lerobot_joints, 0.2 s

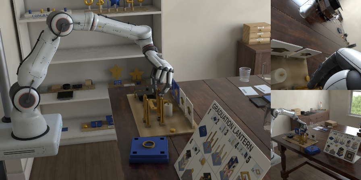R joints -19 27 84 -70 88 43, 667 49 155, -25 -28 -93, 73 -68 1, 9, tips 21 50 176, 33 79 178, 9 81 178, -14 61 80, -31 59 72. Torso joints 531. Base. Camera 405 -1478 778, 9 93 -37, 99 -12 -4
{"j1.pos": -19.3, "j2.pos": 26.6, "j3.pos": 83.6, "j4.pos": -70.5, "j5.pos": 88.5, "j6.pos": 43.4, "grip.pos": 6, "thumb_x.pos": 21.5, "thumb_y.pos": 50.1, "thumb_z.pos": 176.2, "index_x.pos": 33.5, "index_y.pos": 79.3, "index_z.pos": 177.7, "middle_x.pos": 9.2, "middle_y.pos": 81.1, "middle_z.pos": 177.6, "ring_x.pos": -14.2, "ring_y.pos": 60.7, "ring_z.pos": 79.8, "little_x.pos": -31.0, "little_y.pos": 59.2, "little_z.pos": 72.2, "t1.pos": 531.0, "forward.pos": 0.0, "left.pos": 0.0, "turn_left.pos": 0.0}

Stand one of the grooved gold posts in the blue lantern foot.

{"j1.pos": -19.3, "j2.pos": 25.5, "j3.pos": 83.7, "j4.pos": -70.7, "j5.pos": 88.7, "j6.pos": 43.3, "grip.pos": 0, "thumb_x.pos": 22.6, "thumb_y.pos": 63.7, "thumb_z.pos": 172.2, "index_x.pos": 32.0, "index_y.pos": 72.5, "index_z.pos": 175.4, "middle_x.pos": 8.7, "middle_y.pos": 74.0, "middle_z.pos": 174.6, "ring_x.pos": -14.8, "ring_y.pos": 60.7, "ring_z.pos": 79.9, "little_x.pos": -30.4, "little_y.pos": 59.2, "little_z.pos": 72.1, "t1.pos": 531.1, "forward.pos": 0.0, "left.pos": 0.0, "turn_left.pos": 0.0}
